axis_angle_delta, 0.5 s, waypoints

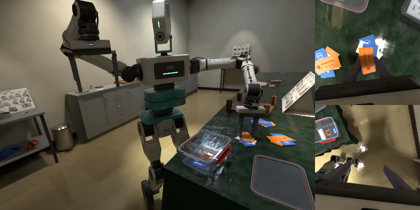R 347 -413 378, 0 0 -100, 0 -100 0, 128. L 457 305 15, 1 -4 -100, -55 -83 3, 54. Base. Camera 970 -407 464, -89 33 -30, 37 93 -8

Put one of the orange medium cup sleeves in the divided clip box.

right position: 0.0 0.0 0.0
left position: 2.4 -4.7 6.3; rotation: 0.03 -0.03 -1.00 24.5; gripper: 4.4
base: 0.0 0.0 0.0
